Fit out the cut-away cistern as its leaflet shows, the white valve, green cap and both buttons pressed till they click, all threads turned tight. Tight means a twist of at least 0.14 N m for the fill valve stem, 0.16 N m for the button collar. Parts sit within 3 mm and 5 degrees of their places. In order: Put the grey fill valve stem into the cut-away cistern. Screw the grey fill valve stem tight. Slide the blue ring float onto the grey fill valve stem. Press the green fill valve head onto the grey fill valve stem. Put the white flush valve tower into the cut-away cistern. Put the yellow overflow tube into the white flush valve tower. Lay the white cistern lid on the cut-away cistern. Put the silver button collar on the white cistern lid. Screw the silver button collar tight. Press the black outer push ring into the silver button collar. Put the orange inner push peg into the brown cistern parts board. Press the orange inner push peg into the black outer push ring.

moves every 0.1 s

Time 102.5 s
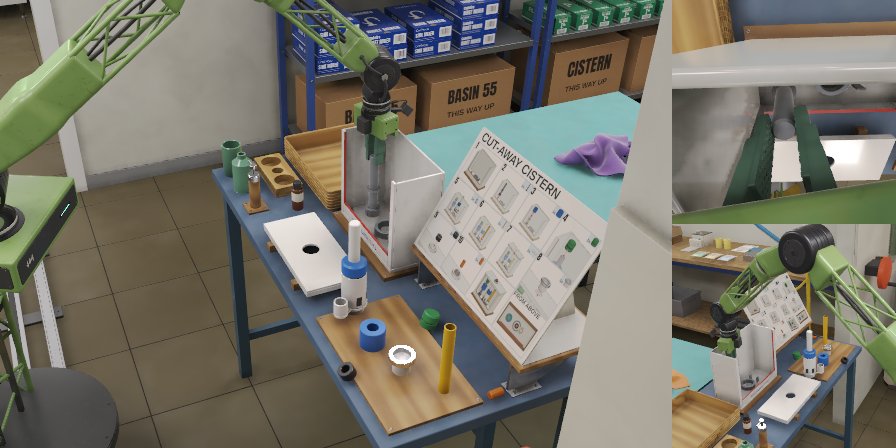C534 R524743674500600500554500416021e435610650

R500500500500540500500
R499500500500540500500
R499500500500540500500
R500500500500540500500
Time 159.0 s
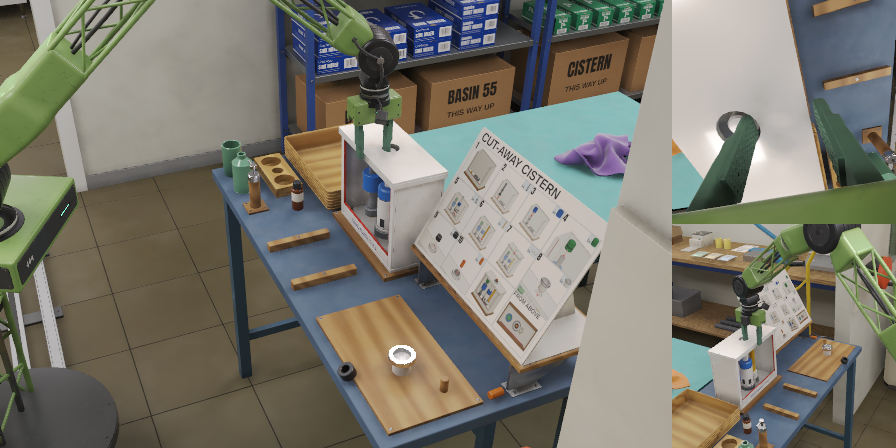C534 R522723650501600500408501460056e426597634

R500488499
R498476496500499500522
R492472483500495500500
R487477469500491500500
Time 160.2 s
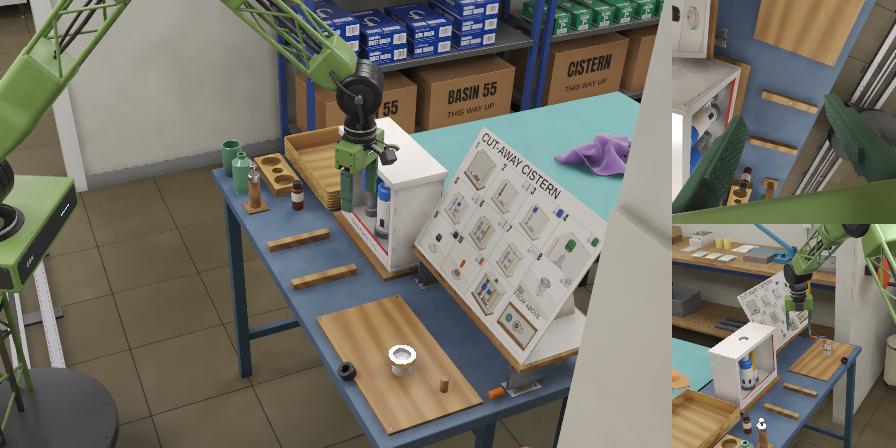C534 R513722595500600500448501415078e419590606

R509523445500481500500
R512524445499481500500
R515525447499481500500
R518527448500482500500
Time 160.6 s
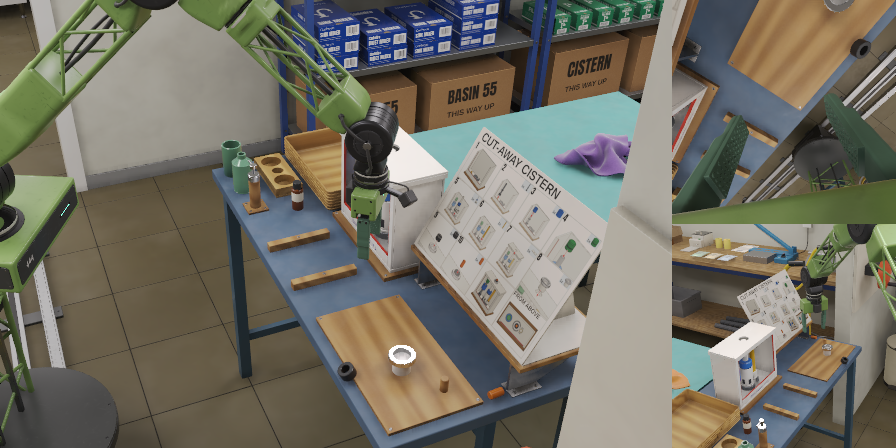C534 R518733571500600501475501403078e427599591

R519529449500482500500
R521530451499481499500
R523533454499481499500
R523535458499482500500
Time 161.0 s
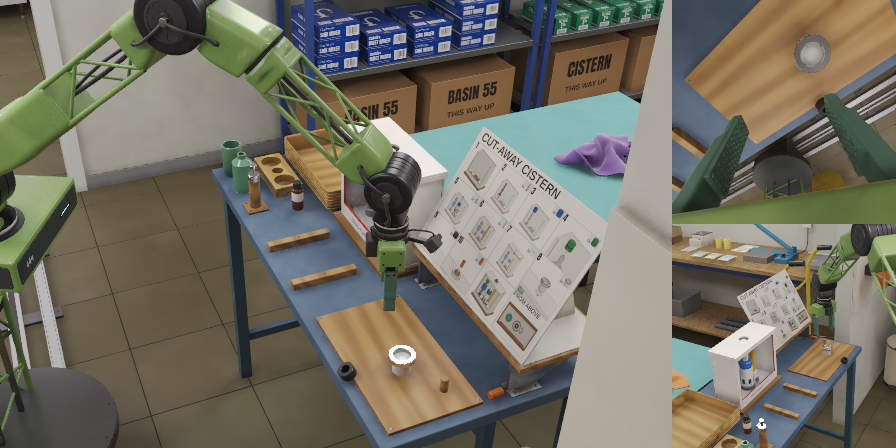C534 R527747549500600501504501400078e437613577

R521536466500485500500
R517535475500489499500
R511529485499494499500
R505522494
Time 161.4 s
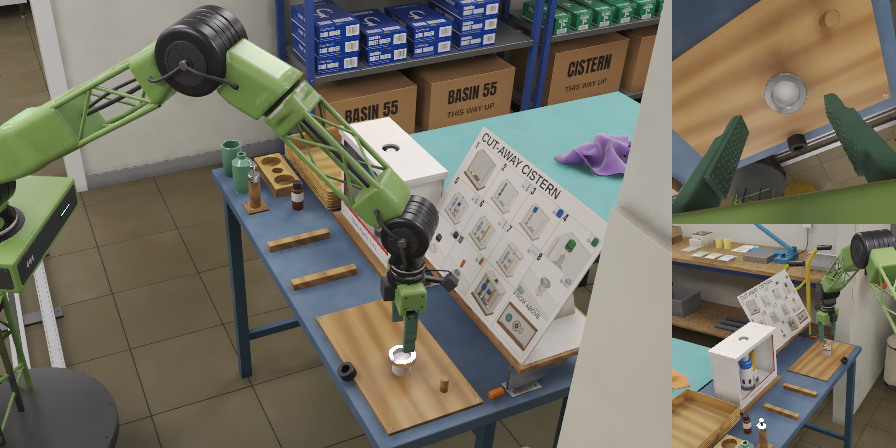C534 R533761539500600500518500402078e445628569

R502511498
R501503499
R500500500500500500500
R500500501
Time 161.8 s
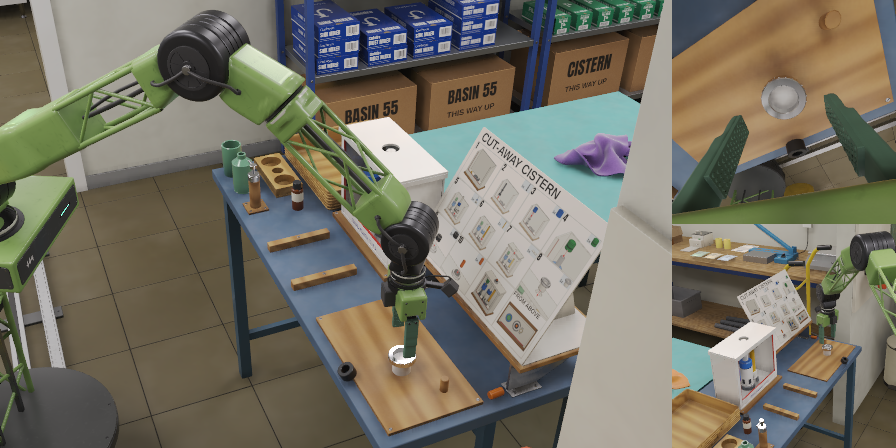C534 R534763539500600500518500402078e446630568

R500502501
R499507500
R500515500
R500521500
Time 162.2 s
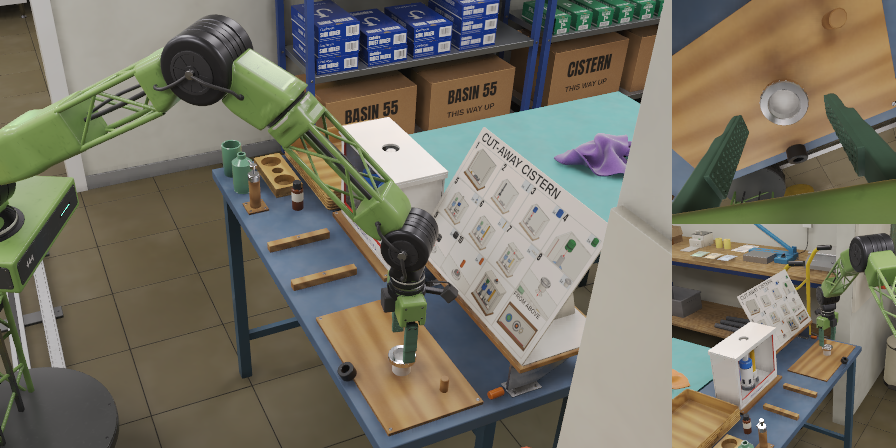C534 R534766539500600500518500402078e448631568

R499522501
R500518500
R500513500
R500507500
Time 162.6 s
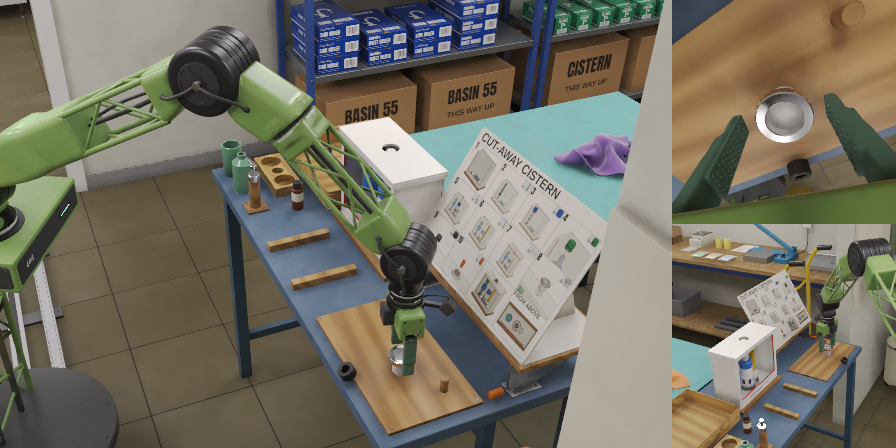C534 R533775539500600500518500402078e450636567

hold
R500500500
R500500500500500500460
R500501500500500500460
R500500500500500500460
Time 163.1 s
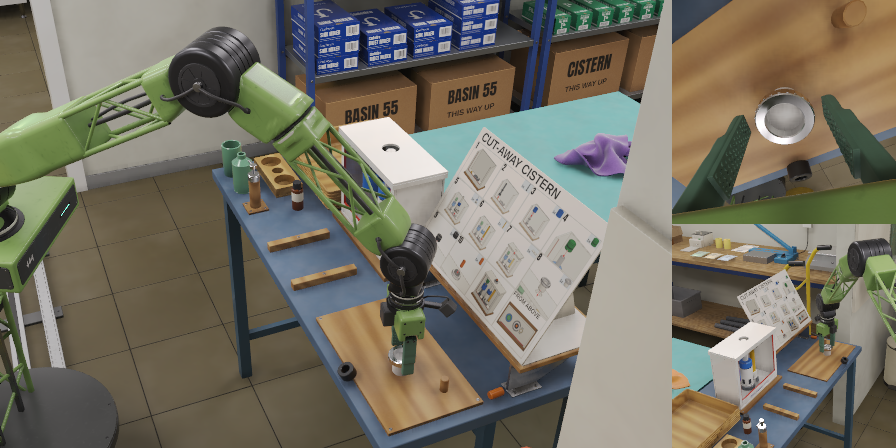C534 R534775539500600500518500402067e450636567

R500500500500500500460
R500500500500500500460
R500500500500500500490
R500500500500500500490
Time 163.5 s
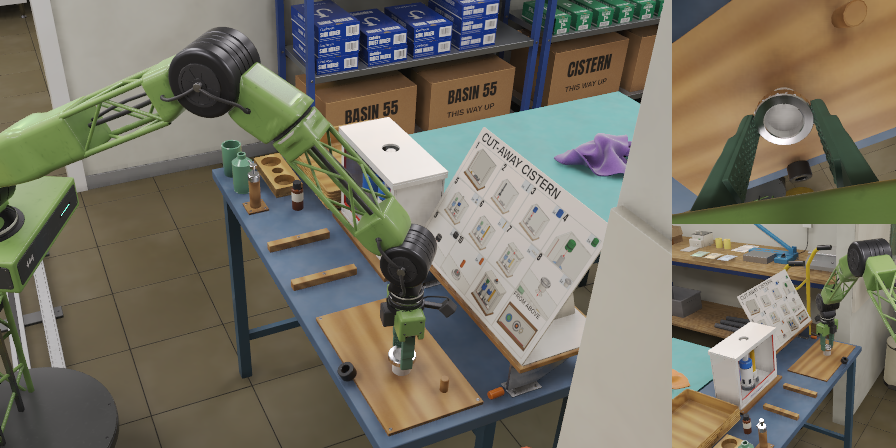C534 R534775539500600500518500402052e450636567

R500500500500500500490
hold
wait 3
R500488500
R500474502500499500500
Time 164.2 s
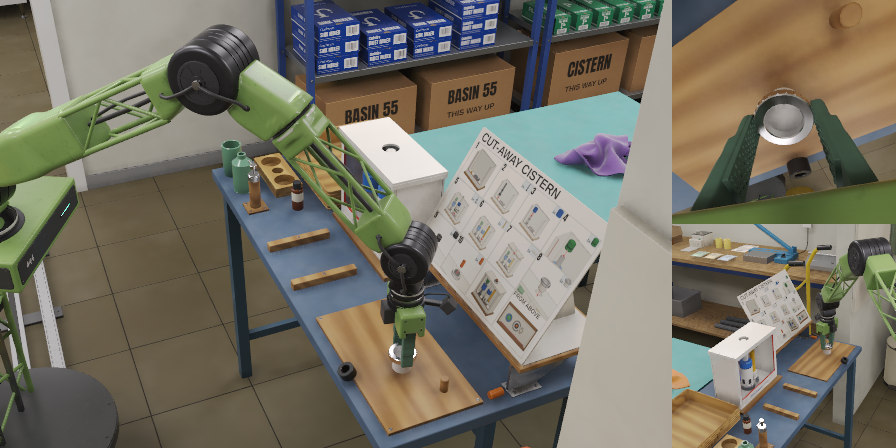C534 R534771539500600500518500402052e450635567

R499460506500493500500
R499454511500486500500
R499449519500479500500
R500448527500474500500
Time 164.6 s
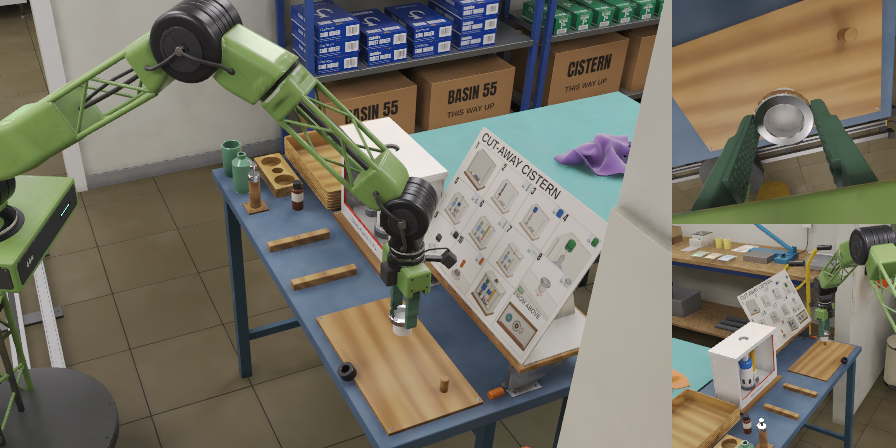C534 R533751546500600500542500409052e443623572

R499451534500472501500
R498454538500471501500
R499458543500471500500
R499461545500472500500
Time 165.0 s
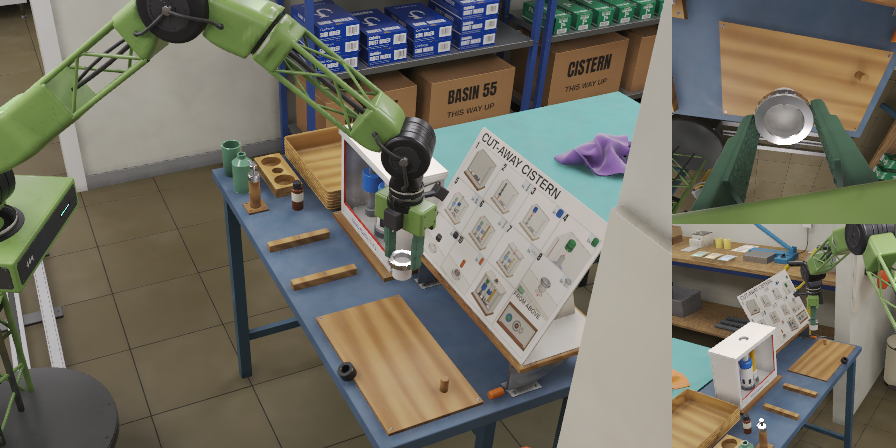C534 R533733561500600500573500432052e437610584

R499464548501472500500
R498467550501471500500
R498470551500471500500
R499473553500472501500
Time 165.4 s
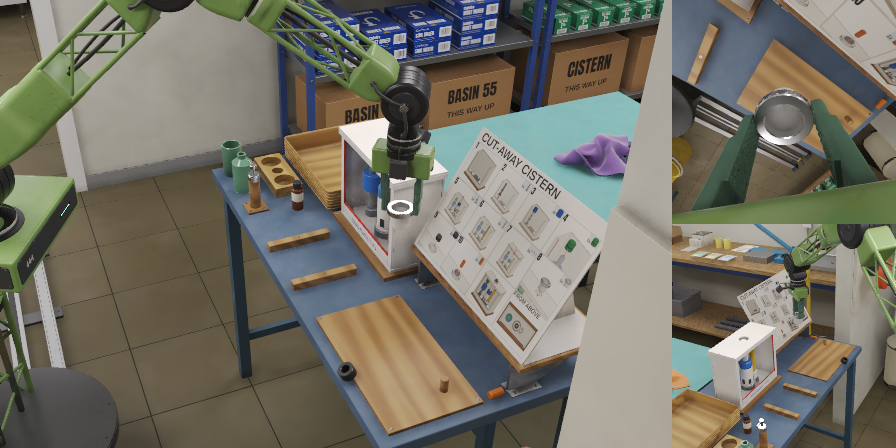C534 R533718583500600500596500470052e431602597

R499475555500472501500
R498478556500472500500
R498481556501472500500
R498484557501472500500
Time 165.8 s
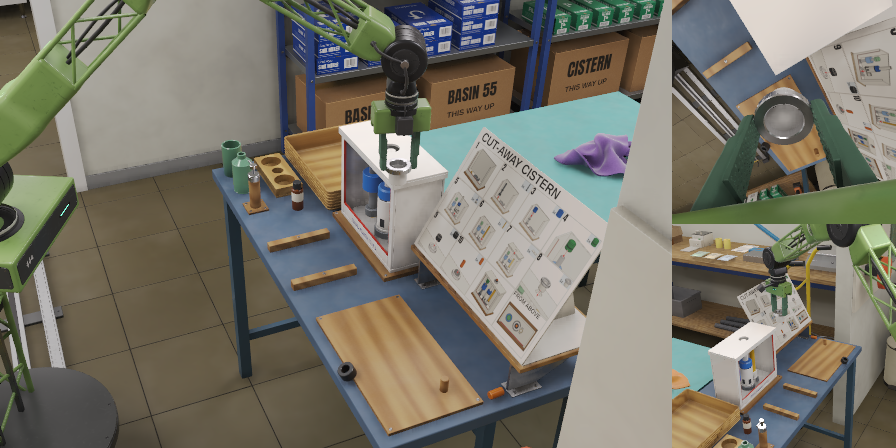C534 R533707611500600500598500519052e428597611

R499488558500472500500
R498490559500472500500
R498495559500471500500
R498500558500472500500
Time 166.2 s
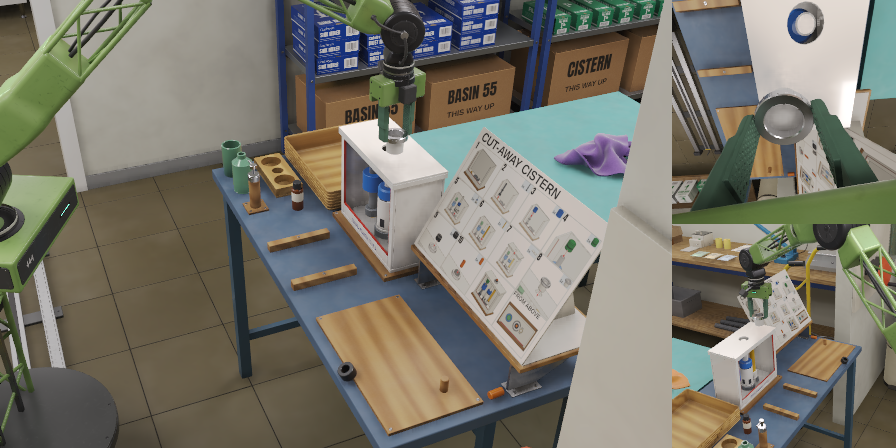C534 R533704637500600499580500559052e426596625

R498506553501478500500
R499511543501485500500
R499515528500492500500
R499515516500497500500
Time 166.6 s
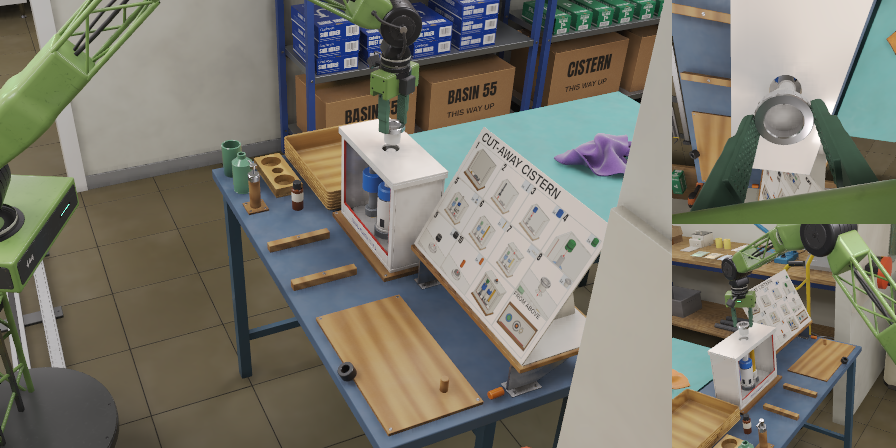C534 R532709653500600499567501574052e428599635

R500509507
hold
R500500499
hold
